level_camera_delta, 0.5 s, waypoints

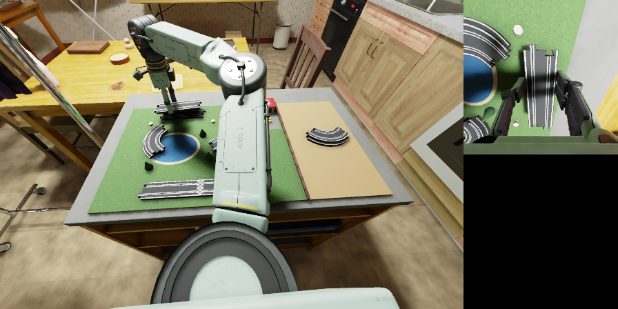R -244 423 581, 0 100 0, -19 0 98, 53. Base. Head -4 52. Camera 1329, 0 79 61, 100 0 0

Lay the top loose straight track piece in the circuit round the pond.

R445489400499423500494 E500500
